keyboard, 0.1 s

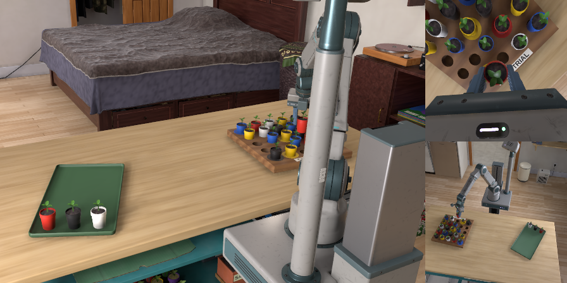R 342 628 1644, 7 97 24, 95 0 -31, 40. Base. Camera 779, 1 40 92, 100 -3 0

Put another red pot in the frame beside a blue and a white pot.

> d6 f17 w1 e1 x10
